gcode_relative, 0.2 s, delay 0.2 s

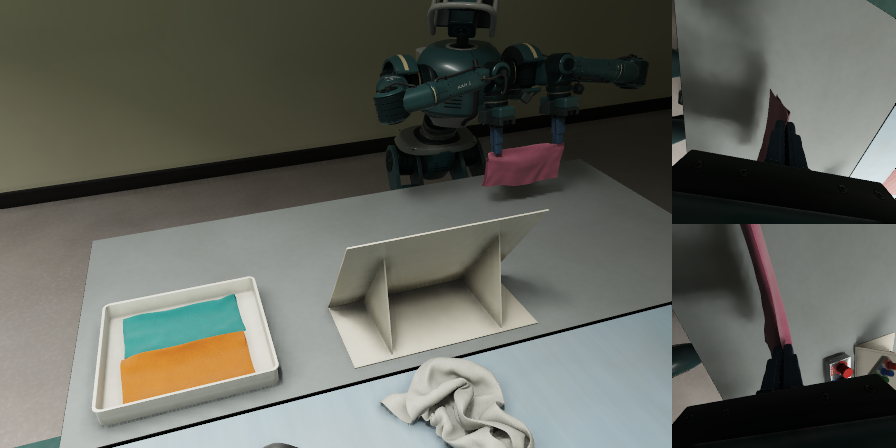R 380 -41 186, 26 2 -97, 96 6 26, 2. L 370 159 186, 25 1 -97, 97 6 26, 2. Base. Camera 1609 -804 807, -83 20 -53, 25 97 -2

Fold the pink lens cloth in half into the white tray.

T1 G91 G1 X0.0 Y0.0 Z0.0 A0.0 B0.0 C0.0 S3.5
T2 G91 G1 X0.0 Y0.0 Z0.0 A0.0 B0.0 C0.0 S0.0
M100 (base) 0.9 -15.9 -0.1
